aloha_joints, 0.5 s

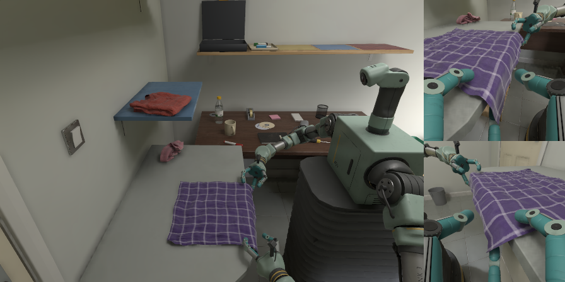R joints 4 58 -29 111 -59 42 -159, 407 -174 783, 35 92 -21, 79 -40 -45, 69, tips 0 -42 147, 37 21 147, -37 21 147. L joints 11 58 -36 110 -58 40 -159, 419 158 782, 32 -92 -21, -80 -39 46, 68, tips 0 42 147, 36 -21 147, -37 -21 147. Torso joints 265. Base. Camera 535 768 1543, 5 -88 -48, -100 -5 -2
[0.195, 1.006, -0.623, 1.912, -1.014, 0.704, -2.769, 0.48, 0.000, 0.042, 0.147, 0.036, -0.021, 0.147, -0.037, -0.021, 0.147, 0.076, 1.015, -0.499, 1.939, -1.035, 0.730, -2.780, 0.48, 0.000, -0.042, 0.147, 0.037, 0.021, 0.147, -0.037, 0.021, 0.147, 0.265, 0.000, 0.000, 0.000]

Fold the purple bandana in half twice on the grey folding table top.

[0.180, 1.013, -0.618, 1.930, -1.014, 0.682, -2.763, 0.34, 0.000, 0.031, 0.147, 0.027, -0.015, 0.147, -0.029, -0.017, 0.147, 0.076, 1.016, -0.500, 1.940, -1.036, 0.728, -2.778, 0.35, 0.000, -0.032, 0.147, 0.027, 0.016, 0.147, -0.029, 0.017, 0.147, 0.265, 0.000, 0.000, 0.000]
